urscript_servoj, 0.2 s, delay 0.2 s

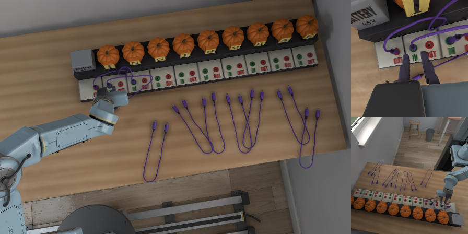R joints 7 52 -39 101 91 53 -125, 635 -282 73, 66 0 -75, -3 -100 -2, 22. Torso joints 530. Base. Camera 330 -474 1200, 15 -3 -99, -17 -99 0
servoj([0.1147, 0.9026, -0.6797, 1.7559, 1.5917, 0.9178, -2.1844])
rq_move(176)
set_torso([0.530])
set_base([0.000, 0.000, 0.0000])

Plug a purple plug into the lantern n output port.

servoj([0.0372, 0.8764, -0.8467, 1.6868, 1.1050, 1.0413, -1.5257])
